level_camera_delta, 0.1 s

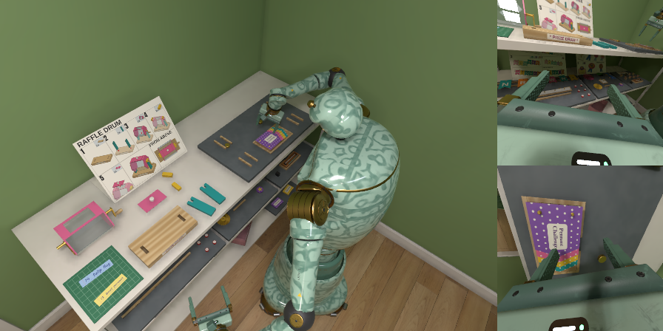R 133 1034 1166, -17 98 13, -91 -21 36, 84. L -101 1157 378, -36 7 93, 93 4 36, 110. Base. Camera 1132, 3 75 66, 100 -4 0

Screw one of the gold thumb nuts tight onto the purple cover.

R493495541512471501490 L500500500
